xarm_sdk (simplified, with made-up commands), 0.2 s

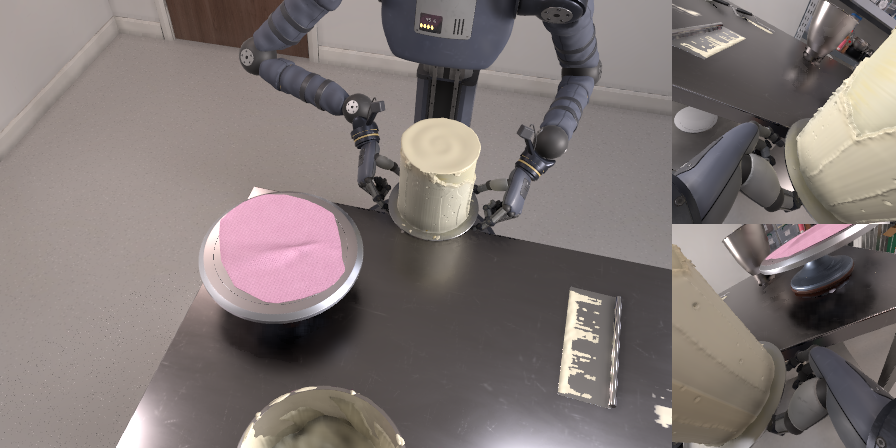R 362 -30 -9, 18 83 -53, 92 -33 -21, 48, tips 14 5 125, 15 92 125, 6 44 74, -10 40 66, -21 39 60. L 364 140 -11, 17 -83 -53, -92 -33 22, 48, tips 15 -5 124, 15 -92 125, 6 -43 74, -10 -40 66, -21 -39 60. Camera 1335 147 1034, -62 -21 -76, -29 96 -3
right.set_servo_cartesian([361.5, -29.6, -9.2, -158.3, -55.4, 51.9])
right.set_gripper_position(426)
right.move_thumb(14.4, 4.6, 124.9)
right.move_index(14.6, 91.7, 125.2)
right.move_middle(6.1, 43.6, 73.9)
right.move_ring(-9.7, 40.3, 65.6)
right.move_little(-21.1, 38.7, 60.0)
left.set_servo_cartesian([364.4, 139.7, -10.5, 157.9, -54.8, -51.8])
left.set_gripper_position(423)
left.move_thumb(15.4, -4.6, 124.5)
left.move_index(15.1, -91.5, 125.2)
left.move_middle(6.0, -43.3, 74.1)
left.move_ring(-9.7, -40.2, 66.2)
left.move_little(-20.7, -38.8, 59.9)

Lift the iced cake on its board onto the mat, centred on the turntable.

right.set_servo_cartesian([362.9, -27.1, -6.6, -157.0, -55.0, 56.9])
right.set_gripper_position(467)
right.move_thumb(23.5, 0.3, 124.3)
right.move_middle(6.0, 43.6, 73.8)
right.move_ring(-9.8, 40.3, 65.5)
right.move_little(-21.7, 39.0, 59.4)
left.set_servo_cartesian([364.1, 134.1, -8.3, 157.0, -54.7, -57.1])
left.set_gripper_position(472)
left.move_thumb(22.7, 0.4, 123.8)
left.move_index(15.2, -91.6, 125.2)
left.move_middle(5.8, -43.4, 74.2)
left.move_ring(-9.8, -40.4, 66.1)
left.move_little(-20.4, -38.9, 60.1)
